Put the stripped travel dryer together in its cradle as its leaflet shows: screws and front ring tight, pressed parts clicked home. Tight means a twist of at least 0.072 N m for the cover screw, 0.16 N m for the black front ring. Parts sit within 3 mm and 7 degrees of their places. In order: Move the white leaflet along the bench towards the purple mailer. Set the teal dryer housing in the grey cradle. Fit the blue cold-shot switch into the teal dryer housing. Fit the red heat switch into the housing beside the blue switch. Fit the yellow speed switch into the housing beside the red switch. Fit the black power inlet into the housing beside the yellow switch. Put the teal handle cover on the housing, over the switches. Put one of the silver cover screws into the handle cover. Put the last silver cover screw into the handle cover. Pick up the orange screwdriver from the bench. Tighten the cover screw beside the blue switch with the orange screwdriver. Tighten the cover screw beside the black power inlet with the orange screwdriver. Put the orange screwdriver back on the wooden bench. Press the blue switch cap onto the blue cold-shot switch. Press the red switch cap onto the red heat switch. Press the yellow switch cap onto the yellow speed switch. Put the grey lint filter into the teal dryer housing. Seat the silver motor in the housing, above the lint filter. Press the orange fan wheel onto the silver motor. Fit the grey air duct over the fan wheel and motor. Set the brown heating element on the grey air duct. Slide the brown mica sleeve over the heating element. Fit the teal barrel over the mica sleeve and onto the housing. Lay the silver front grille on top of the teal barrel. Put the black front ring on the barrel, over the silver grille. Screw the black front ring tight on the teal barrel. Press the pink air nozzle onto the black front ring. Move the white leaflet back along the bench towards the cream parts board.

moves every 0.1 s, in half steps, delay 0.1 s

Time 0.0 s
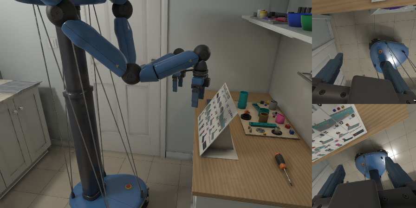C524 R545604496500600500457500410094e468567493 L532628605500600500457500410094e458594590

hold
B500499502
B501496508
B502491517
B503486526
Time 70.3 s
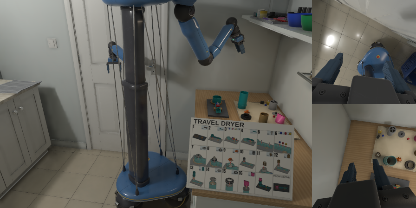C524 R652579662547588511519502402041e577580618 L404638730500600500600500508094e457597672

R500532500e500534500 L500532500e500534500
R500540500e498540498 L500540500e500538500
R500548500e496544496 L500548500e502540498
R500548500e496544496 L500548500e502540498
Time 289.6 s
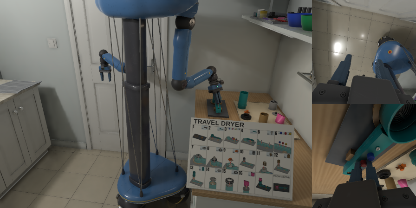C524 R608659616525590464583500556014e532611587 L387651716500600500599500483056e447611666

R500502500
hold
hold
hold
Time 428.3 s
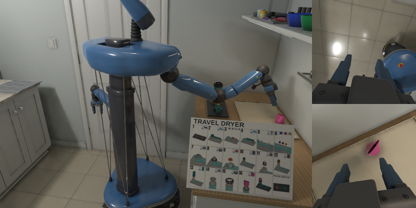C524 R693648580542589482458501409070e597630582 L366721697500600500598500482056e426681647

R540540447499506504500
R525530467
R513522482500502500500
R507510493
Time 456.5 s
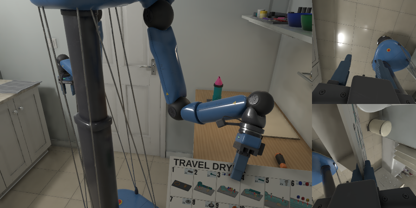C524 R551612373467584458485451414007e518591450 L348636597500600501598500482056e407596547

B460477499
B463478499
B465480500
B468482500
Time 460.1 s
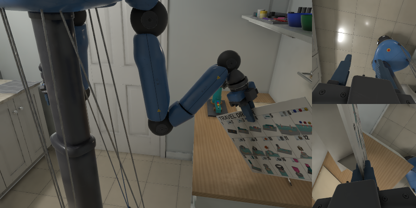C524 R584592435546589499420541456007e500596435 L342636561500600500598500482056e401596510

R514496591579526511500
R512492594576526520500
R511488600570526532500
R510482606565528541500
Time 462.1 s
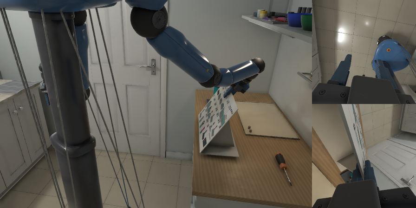C524 R591614536456584532414450513007e550562473 L342636561500600500598500482056e401596510

R498498498500500502500
hold
hold
hold
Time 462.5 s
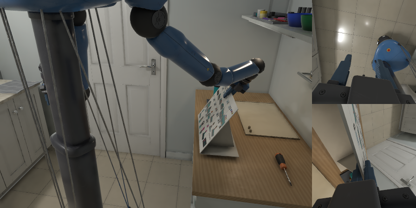C524 R591614536456584532414450513007e550562473 L341636561500600500598500482056e401596510

R500500500
R500504500
R500508500
R500508500
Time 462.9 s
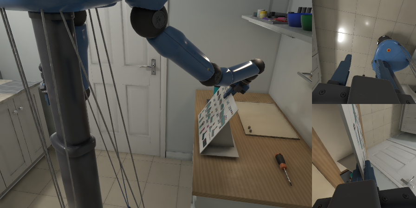C524 R591615536456584532414450513007e550562474 L342636561500600500598500482056e401596510

R500508500
R500508498
R498510498
R498510500
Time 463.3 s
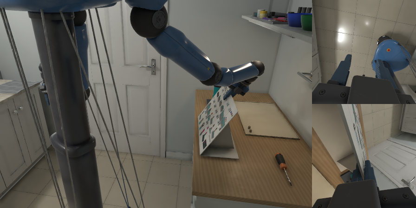C524 R591618536456584532414450513007e550561474 L342636561500600500598500482056e401596510

R498508500
R500504498
hold
hold
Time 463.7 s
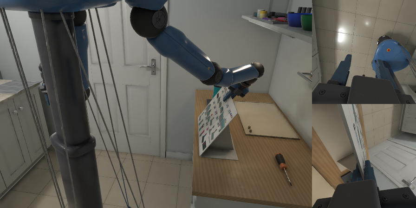C524 R591619536456584532414450513007e551561474 L342636561500600500598500482056e401596510

R498500500500500498521
hold
hold
hold
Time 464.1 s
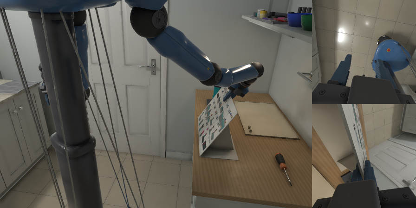C524 R591619536456584532414450513008e550561474 L342636561500600500598500482056e401596510

hold
hold
hold
R507488495
R513474490
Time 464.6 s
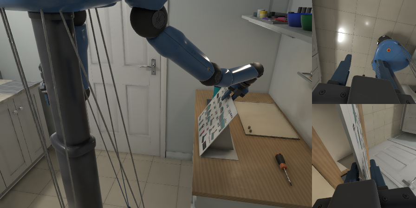C524 R591619536456584532414451513028e550561474 L341636561500600500598500482056e401596510

R520460485
R527450481
R527450481
R521458483
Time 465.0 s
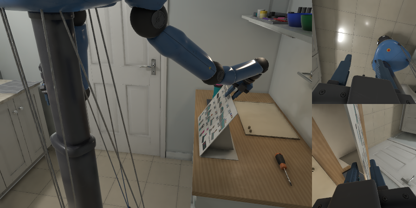C524 R596610533457584532414451513028e554558472 L341636561500600500598500482056e401596510

R512476489
R504490497
hold
hold
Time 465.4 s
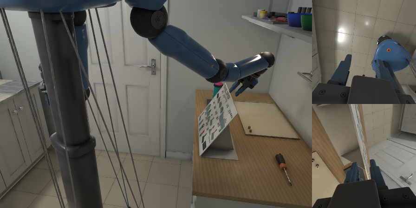C524 R599605531456584532414451513028e555557472 L341636561500600500598500482056e401596510

hold
hold
hold
R500502498
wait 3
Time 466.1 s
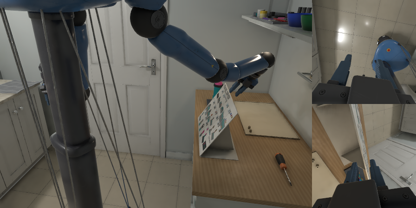C524 R599606531456584532414451513028e555557472 L341636561500600500598500482056e401596510

R493488491507500491540
R485476480517500482540
R474474470522500475540
R464474465524500471540
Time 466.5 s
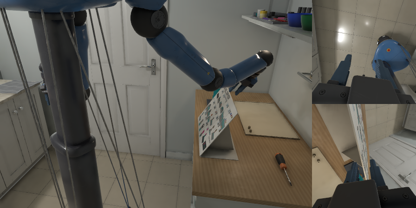C524 R596602527467585541408461508028e547570465 L342636561500600500598500482056e401596510

R460474464526500471540
R455480462523498477540
R439498456516498484533
R437512455507500491500
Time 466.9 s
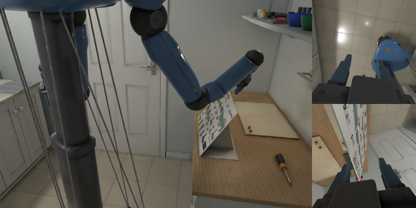C524 R585598518483582554403477503081e531585454 L341636561500600500598500482056e401596510

R450514467502500498500
R468510482
R487504492
hold
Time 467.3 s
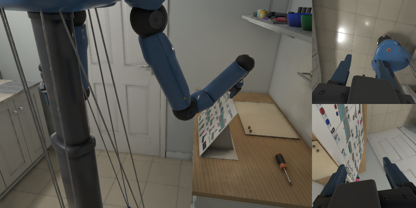C524 R578600513484582555402478503086e523589450 L341636561500600500598500482056e401596510

hold
hold
hold
hold
hold
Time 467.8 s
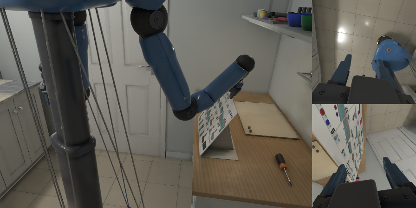C524 R578600513483582555402478503086e523589450 L342636561500600500598500482056e401596510

hold
hold
hold
hold
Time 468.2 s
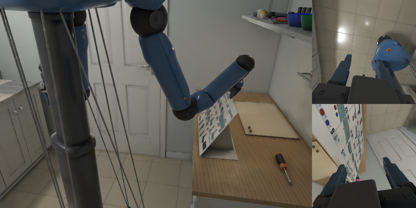C524 R578600513483582555402478503086e523589450 L341636561500600500598500482056e401596510

hold
hold
hold
hold
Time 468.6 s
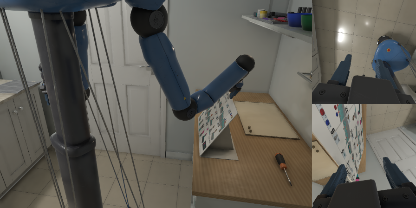C524 R578600513483582555402478503086e523589450 L341636561500600500598500482056e401596510

done
